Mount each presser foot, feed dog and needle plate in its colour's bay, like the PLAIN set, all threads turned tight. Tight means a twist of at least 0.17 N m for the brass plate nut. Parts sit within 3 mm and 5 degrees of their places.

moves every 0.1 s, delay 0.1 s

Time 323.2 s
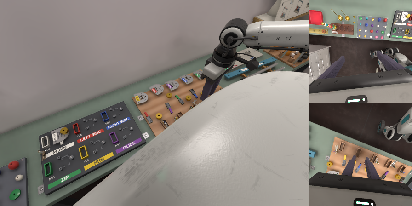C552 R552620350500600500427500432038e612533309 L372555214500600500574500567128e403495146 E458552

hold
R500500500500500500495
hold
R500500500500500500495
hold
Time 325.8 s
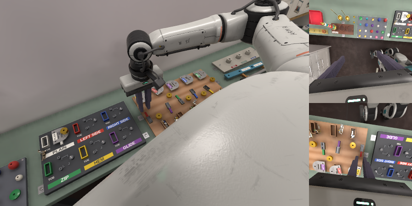C552 R488621336500600501412500452018e562542343 L372555214500600500574500567128e403495146 E458552

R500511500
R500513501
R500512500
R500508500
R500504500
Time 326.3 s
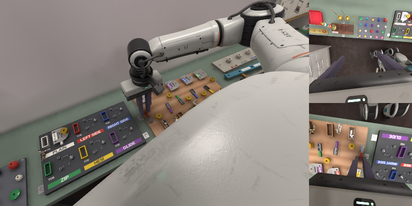C552 R488626336500600501412500452018e561544343 L372555214500600500574500567128e403495146 E458552

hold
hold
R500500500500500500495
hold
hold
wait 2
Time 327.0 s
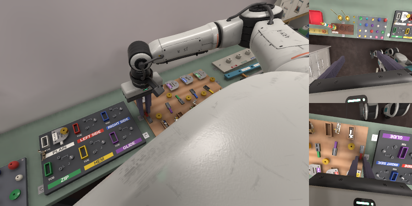C552 R488627336500600501412500452013e561544343 L372555214500600500574500567128e403495146 E458552

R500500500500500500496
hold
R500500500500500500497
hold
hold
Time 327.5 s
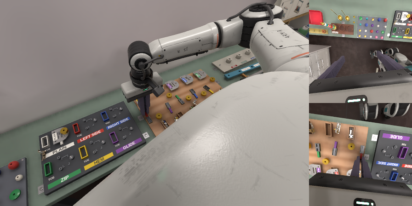C552 R488627336500600501412500452007e561544343 L372555214500600500574500567128e403495146 E458552

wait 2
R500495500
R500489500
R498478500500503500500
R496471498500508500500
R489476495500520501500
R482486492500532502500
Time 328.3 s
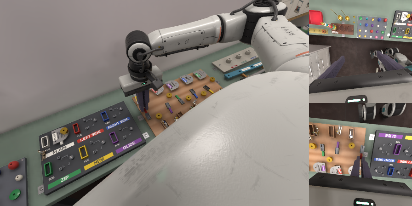C552 R487619336500600501410500457007e561542343 L372555214500600500574500567128e403495146 E458552

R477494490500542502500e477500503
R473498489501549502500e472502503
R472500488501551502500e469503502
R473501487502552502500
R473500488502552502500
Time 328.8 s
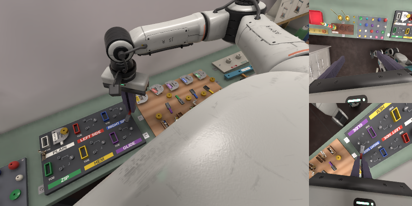C552 R474615330498600503406497534007e549542345 L372555214500600500574500567128e403495146 E458552

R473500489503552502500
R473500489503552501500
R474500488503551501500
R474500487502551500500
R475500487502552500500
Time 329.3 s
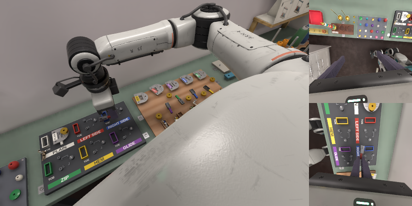C552 R460615324502600509475492596007e529545343 L371555214500600500574500567128e403495146 E458552

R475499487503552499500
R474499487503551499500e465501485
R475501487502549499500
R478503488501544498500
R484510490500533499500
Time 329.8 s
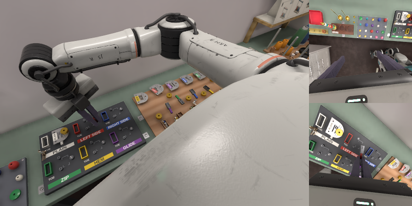C552 R446615317513599506564487576007e509548335 L372555214500600500574500567128e403495146 E458552

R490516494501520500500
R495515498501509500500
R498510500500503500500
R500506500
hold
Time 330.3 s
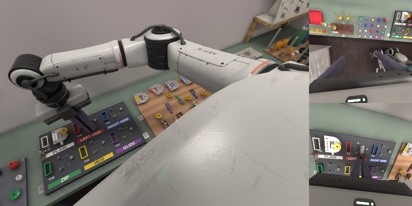C552 R441622314516599501586485549007e503551330 L372555214500600500574500567128e403495146 E458552

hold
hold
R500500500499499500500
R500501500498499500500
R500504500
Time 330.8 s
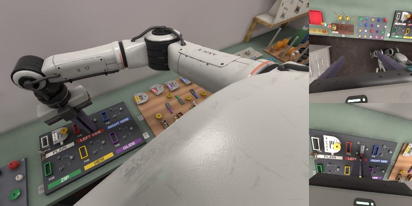C552 R441622314516599500585486550007e503552330 L372555214500600500574500567128e403495146 E458552

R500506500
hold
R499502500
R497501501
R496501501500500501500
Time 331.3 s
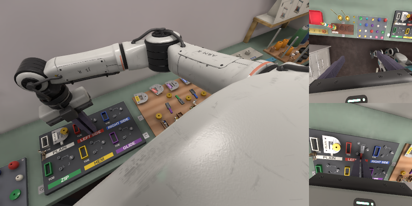C552 R441624314516599499585486550007e503553330 L372555214500600500574500567128e403495146 E458552

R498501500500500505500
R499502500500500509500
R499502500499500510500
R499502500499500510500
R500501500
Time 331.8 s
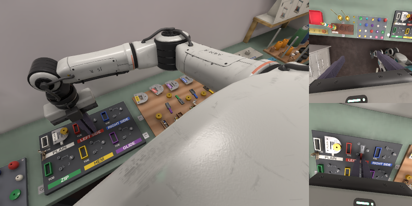C552 R440625314504600498587497550007e509554333 L371555214500600500574500567128e403495146 E458552

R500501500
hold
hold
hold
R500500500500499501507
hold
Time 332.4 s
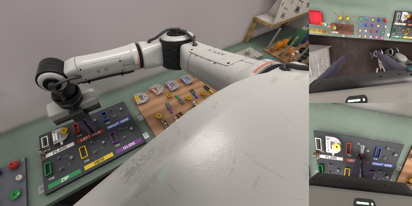C552 R440626314501600498587500550007e512555335 L372555214500600500574500567128e403495146 E458552

R500500500500500500500
hold
hold
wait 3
R500495500
R501488500
